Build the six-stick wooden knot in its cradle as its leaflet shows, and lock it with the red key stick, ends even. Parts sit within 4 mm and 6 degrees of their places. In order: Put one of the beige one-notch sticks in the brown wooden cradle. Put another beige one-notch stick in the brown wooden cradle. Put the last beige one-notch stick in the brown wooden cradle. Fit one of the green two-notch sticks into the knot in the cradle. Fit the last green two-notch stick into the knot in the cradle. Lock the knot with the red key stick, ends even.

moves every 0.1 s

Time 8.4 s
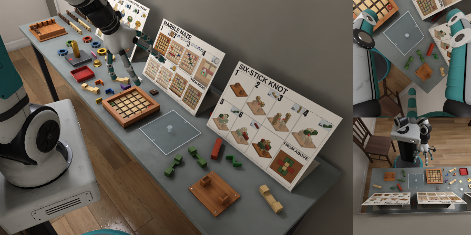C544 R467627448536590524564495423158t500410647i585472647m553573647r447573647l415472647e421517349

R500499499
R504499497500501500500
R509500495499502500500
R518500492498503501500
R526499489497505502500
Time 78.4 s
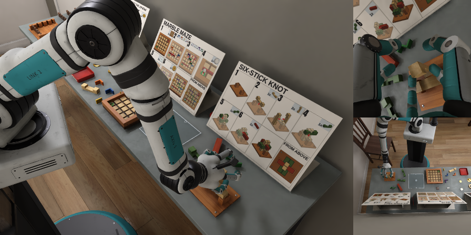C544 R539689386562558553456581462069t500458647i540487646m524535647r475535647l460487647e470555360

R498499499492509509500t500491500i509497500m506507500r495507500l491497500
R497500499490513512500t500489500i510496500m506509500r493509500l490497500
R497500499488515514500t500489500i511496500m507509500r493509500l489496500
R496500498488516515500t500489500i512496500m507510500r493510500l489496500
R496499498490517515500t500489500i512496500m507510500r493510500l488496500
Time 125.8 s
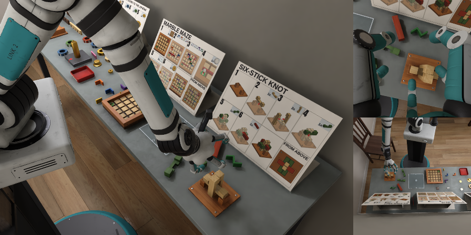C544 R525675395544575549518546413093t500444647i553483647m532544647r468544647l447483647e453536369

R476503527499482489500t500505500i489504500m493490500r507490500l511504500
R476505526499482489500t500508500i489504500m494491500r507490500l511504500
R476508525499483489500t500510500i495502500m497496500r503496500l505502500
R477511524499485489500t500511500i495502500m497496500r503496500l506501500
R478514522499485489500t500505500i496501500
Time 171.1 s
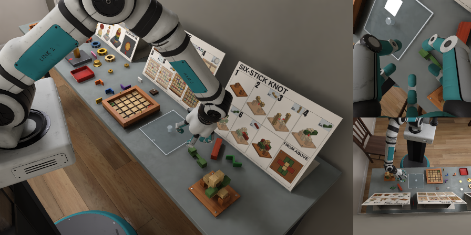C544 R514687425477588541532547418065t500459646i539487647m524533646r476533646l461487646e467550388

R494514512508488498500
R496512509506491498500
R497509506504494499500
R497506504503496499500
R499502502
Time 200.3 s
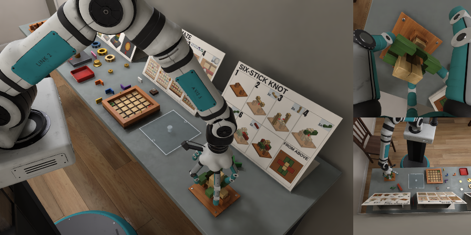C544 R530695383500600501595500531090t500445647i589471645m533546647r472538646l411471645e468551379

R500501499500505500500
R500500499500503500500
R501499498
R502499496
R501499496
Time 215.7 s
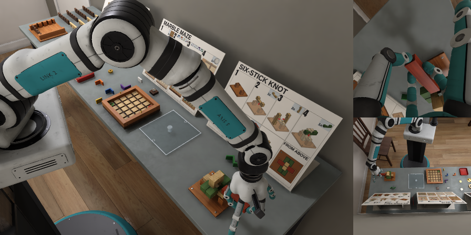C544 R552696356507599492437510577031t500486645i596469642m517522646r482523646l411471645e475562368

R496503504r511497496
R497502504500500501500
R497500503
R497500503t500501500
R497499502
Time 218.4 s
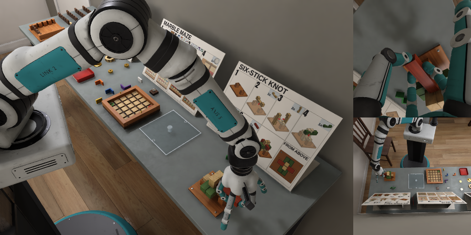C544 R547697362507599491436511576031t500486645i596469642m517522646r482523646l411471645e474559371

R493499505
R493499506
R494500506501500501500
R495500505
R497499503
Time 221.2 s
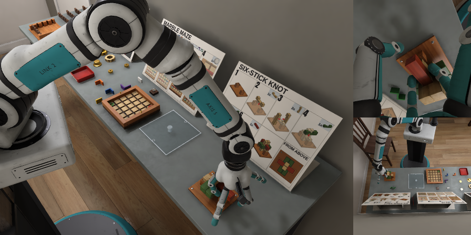C544 R543698367506600493436509576063t500464646i612464630m524533647r475535646l389464631e473558373

Rm498497500
hold
R499499500501500500500l499500499
R500499498502501502500
R501498496505501505500r501499500
R503496494509500508500r501498500
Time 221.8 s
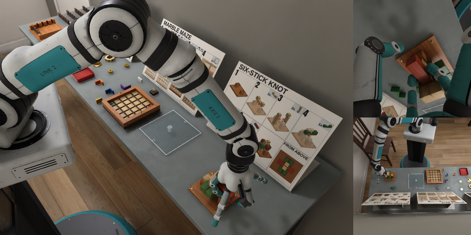C544 R544697366500600498437501577060t500464646i613463629m521530647r476534647l387464629e474559372

R505495493512500510500t500497500m502502500r500501500
R506495493514501510500t500493500m504505500r497504500
R505496494514501510500t500490500m506508500r495507500
R503496495511500508500t500489500m506509500r494508500
R501497497509500507500t500489500m507509500r493509500
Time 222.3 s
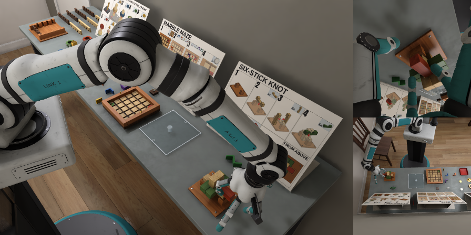C544 R546695364483596521439473575080t500452647i613463629m528538647r471540647l387464629e478569363

R501497497508500506500t500489500m507509500r493509500
R501498498507500505500t500489500m507510500r493510500
R500498499506500505500t500490500m506509500r494509500
R498498501506500504500r496505499
R496497504504500503500
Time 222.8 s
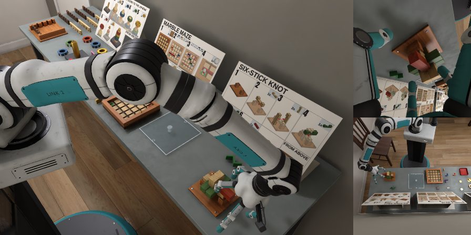C544 R546694364474591532442458570109t500438647i613463629m536550647r463552647l387464629e481577359

R494496507r500499500
R492496508
R491496509
R491497509
R492496509
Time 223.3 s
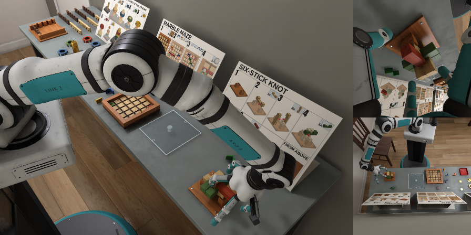C544 R542693368473591533443458570109t500437647i613463629m536550647r463551647l387464629e480573361

R492497509
R492496509
R494497507
R496498504
hold
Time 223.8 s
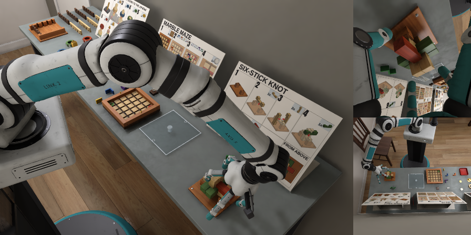C544 R540692372473591533443458570109t500437647i613463629m536550647r463551647l387464629e479569363

hold
hold
R496498504
R493498508
R492498511
R491498511
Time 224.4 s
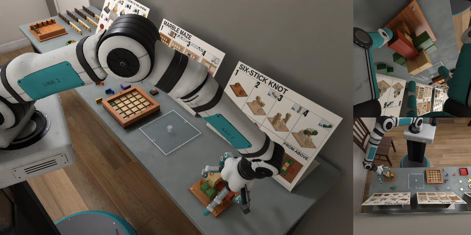C544 R537691375473591533443458570109t500437647i613463629m536550647r463551647l387464629e478567365

R491498510
R491499509
R492499509
R493499508
R495499505
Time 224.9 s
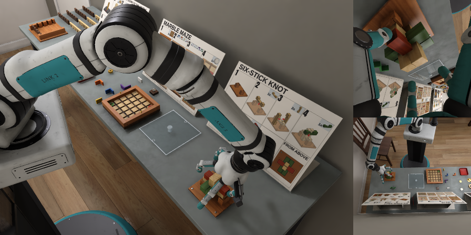C544 R533691380473591533443458570109t500437647i613463629m536550647r463551647l387464629e477564367

R496499503
hold
hold
hold
R500499499
R501499497
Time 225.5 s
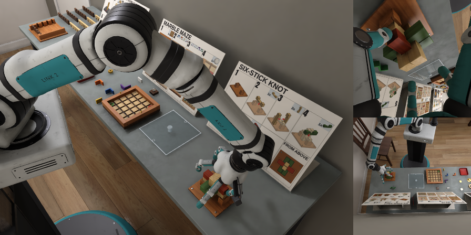C544 R533691380473591533443458570109t500437647i613463629m536550647r463551647l387464629e476564367

R503497495
R504493494t500498500m502502500r499502500
R504485494t500495500m504505500r497505500
R505477493t500491500m505507500r495507500
R506470490t500492500m505507500r495507500
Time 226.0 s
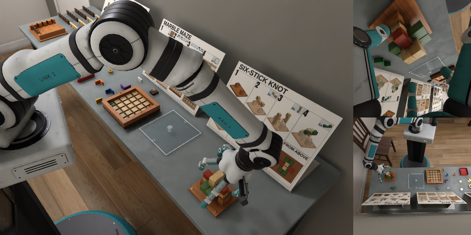C544 R536684377473591533443458570122t500430647i613463629m540556647r459556647l387464629e475562366

R508465488
R509464488
R509467488
R506475491
R503483494
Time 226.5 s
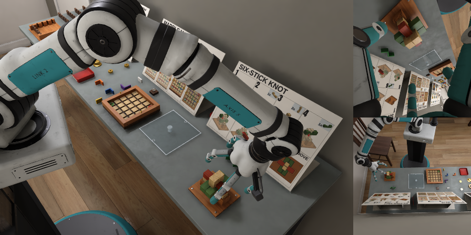C544 R541667371473591533443458570129t500427647i613463629m543559647r457559647l387464629e472557364

R501491497
hold
hold
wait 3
R498499501
hold
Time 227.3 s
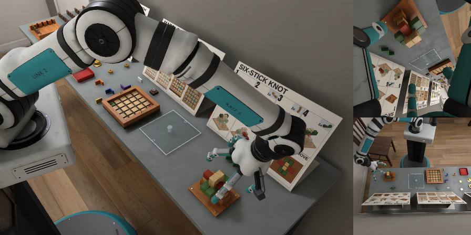C544 R541666370473591533443458570129t500427647i613463629m543559647r457559647l387464629e471556364

hold
hold
hold
hold
hold
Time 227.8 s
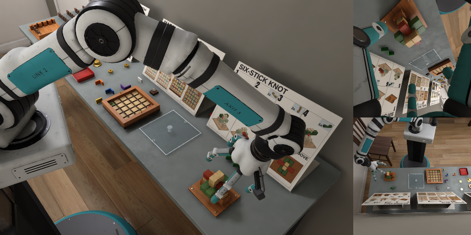C544 R541666371473591533443458570129t500427647i613463629m543559647r457559647l387464629e471556364

hold
hold
hold
hold
hold
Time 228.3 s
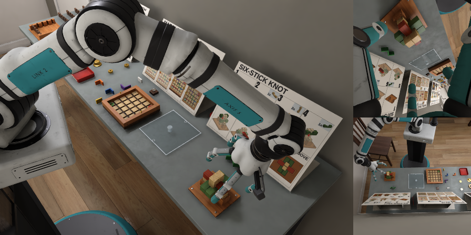C544 R541666371473591533443458570129t500427647i613463629m543559647r457559647l387464629e471556364

done
